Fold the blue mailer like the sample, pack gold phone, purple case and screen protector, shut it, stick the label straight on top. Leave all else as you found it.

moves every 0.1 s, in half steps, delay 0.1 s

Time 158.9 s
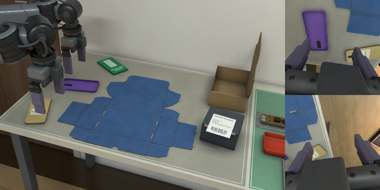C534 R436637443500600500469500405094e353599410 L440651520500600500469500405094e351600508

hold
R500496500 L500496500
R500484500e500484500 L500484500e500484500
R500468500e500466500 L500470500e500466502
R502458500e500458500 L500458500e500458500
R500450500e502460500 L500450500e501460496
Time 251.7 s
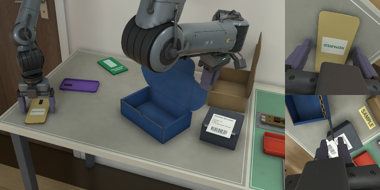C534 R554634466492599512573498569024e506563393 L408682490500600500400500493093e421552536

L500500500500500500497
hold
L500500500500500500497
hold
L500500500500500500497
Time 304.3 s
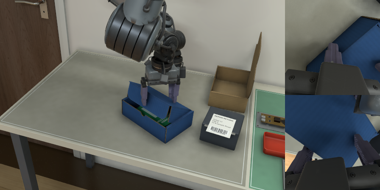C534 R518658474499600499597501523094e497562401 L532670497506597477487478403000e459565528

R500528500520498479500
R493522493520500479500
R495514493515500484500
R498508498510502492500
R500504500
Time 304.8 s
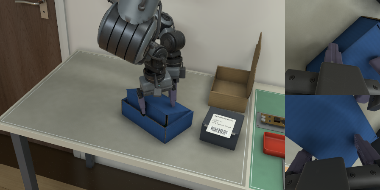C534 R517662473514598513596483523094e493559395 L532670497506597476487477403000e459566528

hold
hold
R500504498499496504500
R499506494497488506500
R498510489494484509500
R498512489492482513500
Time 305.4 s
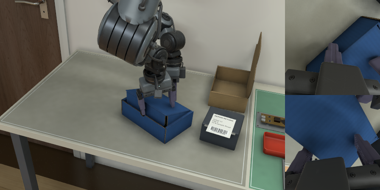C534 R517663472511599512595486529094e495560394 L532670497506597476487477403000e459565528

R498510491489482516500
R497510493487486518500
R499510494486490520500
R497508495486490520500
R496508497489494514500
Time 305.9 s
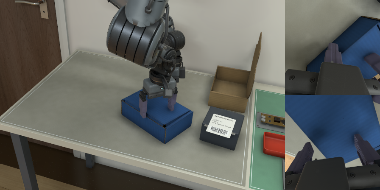C534 R516665470495600502591504542094e499562398 L532670497506597476487477403000e459566528

R496510499492496509500
R494510497495498505500
hold
hold
R494496497
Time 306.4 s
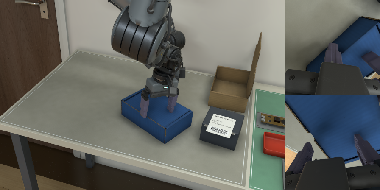C534 R516665470491600497590509543094e500562399 L532670496506597476487477403000e459565528

R494480497497498506460
R500470498499498504460
R505468495504498499460
R516476481512492490500
R526486468518488481500 L500498500
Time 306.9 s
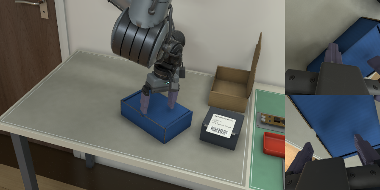C534 R517659469492600499589508546094e500561392 L532670497506597476487477403000e459566528

R533490463522486478460e497480428 L503486507
R532490467524484478460 L505472517
R530490469524486478472 L506460525
R532488467522486478500 L505452527502496502524
R530486467522484478500 L488462520504484503500
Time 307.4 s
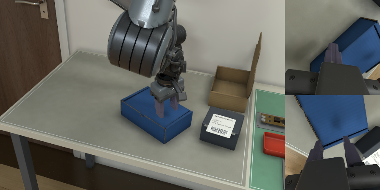C534 R525656459511597520580479556033e501555372 L533662501506597477488477403000e456565530

R530484467522484478500 L470478509506474503500
R527484464522486478500 L456492498507468505500
R528484469524486478500 L454496494507466505500
R530486469522486478500 L455498492507466505500
R532488469522486478500 L454498494509466508500
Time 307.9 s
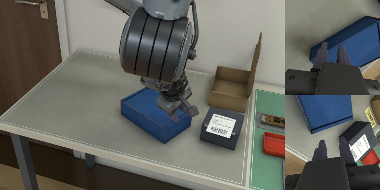C534 R534651450526586544564451559030e508547356 L524658502507598484515483403024e441563527

R534492470522486478500 L454498494509464506500
R538496468522486478500 L455498490507464505500
R540502473522486478500 L455498492507466505500
R543508473522484478500 L457496490509466506500
R547516474522484478500 L457498490509466506500
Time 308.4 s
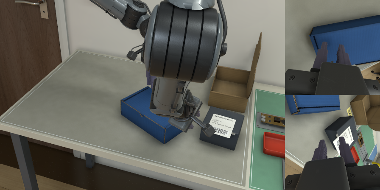C534 R544650441535568565543427553030e516543350 L511657499505600494548492413024e431559527

R551522475524486480500 L461498489507466505500
R555526477524486480500 L465498492507472505500
R553524479520486479500 L473498493506478503500e494494511
R539518485515490482500 L486500497504488501500
R524512490512494490500 L496500499502496500500
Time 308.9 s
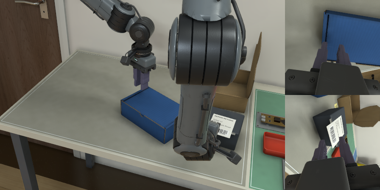C534 R558656435536545581520411541030e524550358 L501656497501600501570500429024e428557528

R511506494505496495500
hold
R500500500500500500500 L500500500
hold
R500502502
R502508509502502500500
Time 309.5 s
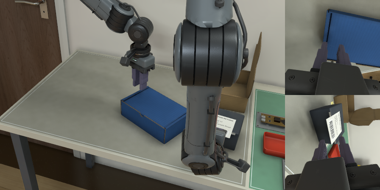C534 R560658434536541584516409537030e524551359 L501656497501600501570500429024e428557528

R503512519502502498500
R505516529504504499500
R508516532504504499500
R510510532
R511506528
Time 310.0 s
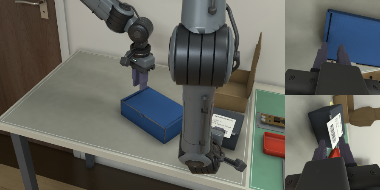C534 R562661439538538584516407534030e524556367 L501656497501600501570500429024e428557528

R510502522
R509500518
R506500511
hold
hold
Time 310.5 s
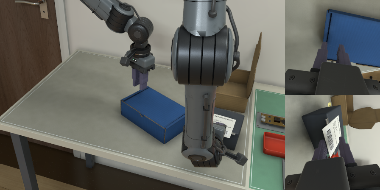C534 R564662445538538584516407534030e525558370 L501656497501600501570500429024e428557528

R498500498500500500470
hold
R500500500
hold
hold
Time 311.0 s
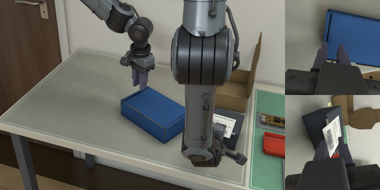C534 R564662445538538584516407534012e525557370 L501656497501600501570500429024e428557528

hold
hold
hold
R500488500498500502500
R500474500493500503500
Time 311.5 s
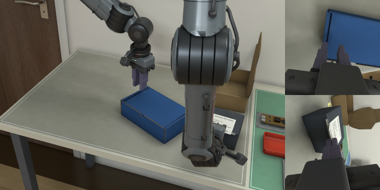C534 R564660445538538584516408535000e525557368 L501656497501600501570500429024e428557528

R500462498491500504500
R497452493491500504500
R495444495493498503500
R490444500493494503500
R477462512496482501500
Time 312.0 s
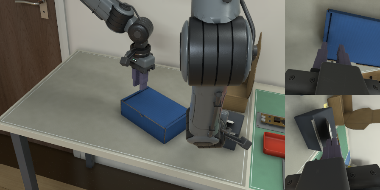C534 R563647445535546581519411543000e527546353 L501656497501600501570500429024e428557528

R465484524498470500500
R462498532498466500500
R458502531498464500500
R458504531498464500500
R458504531498464500500
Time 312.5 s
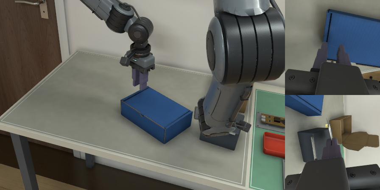C534 R552646453509548587504412548000e538545353 L501656497501600501570500429024e428557528

R457504533498464500500
R460504531498464500500
R459504533498464500500
R457504533496464499500
R457502533496464501500
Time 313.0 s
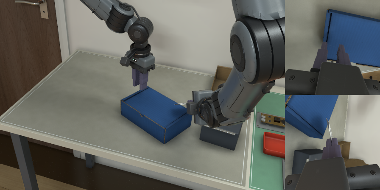C534 R540647462479550584486414548000e548548360 L501656497501600501570500429024e428557528

R457502535498464502500
R459504535498464500500
R457504535498464500500
R457502535498464500500
R459502535498464500500
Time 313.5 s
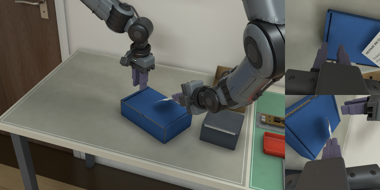C534 R528648471452552571470415542000e557552374 L501656497501600501570500429024e428557528

R466502528498470500500
R476502522498478500500
R486502510498488500500
R495500503
hold
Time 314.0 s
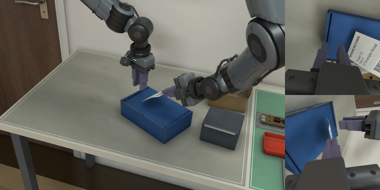C534 R522648476441553561463415538000e561554383 L501656497501600501570500429024e428557528

hold
R502512500
R500524500498500498500 L502500498
R500532500499500496500 L508504491
R500536498499500496500 L518508481
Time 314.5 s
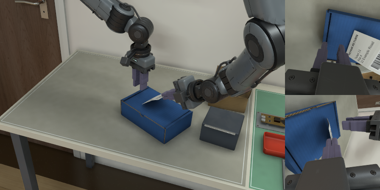C534 R522653476442554560461416538000e560556386 L502657496501600502570500429024e429558528

R503538496499500496500 L535514464
R502536498499500494500 L547520454
R502532498 L542520457
R501528496499500496500 L530520469
R498516500 L515522484498502500500
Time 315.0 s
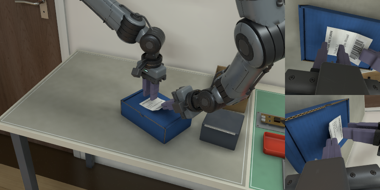C534 R523662475444557560458418539000e558558392 L512662486501600502570500429024e441563521

L505524493
L500524500500500500500
R500500500500500500512 L500520500
L500510500
hold
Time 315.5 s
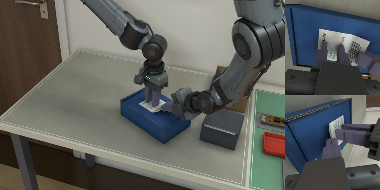C534 R523663475444557560458418539000e558558392 L513666485501600501570500428024e443564519

hold
hold
hold
R502500498
R510498490500500502500
R520496481498500502500
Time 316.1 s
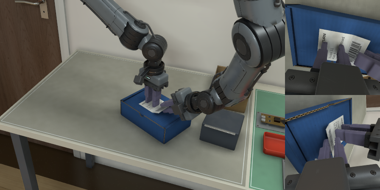C534 R523663475444557560458418539012e558558392 L513666485501600501570500428024e443564519

R527494474496500501500
R528488471495500503500
R538476460 L498500500
R547462454496500497500 L498488500
R552452447 L500478498
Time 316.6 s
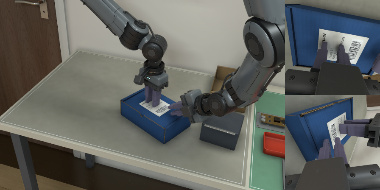C534 R532658466443558558459419542012e564553382 L513666485501600501570500428024e443564519

R550450448496500497500 L505474497
R540462460496500497500 L519478483
R525476474 L530486469
R512490488 L527492472
R503498496 L517500483
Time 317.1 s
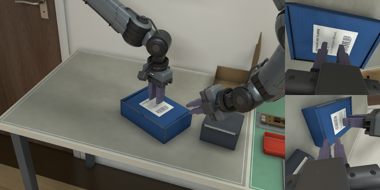C534 R542648455445562556457421544012e569544372 L517660481501600501570500428024e446565518

L508512491
L503520496
L500524498
L500524500
L500520500
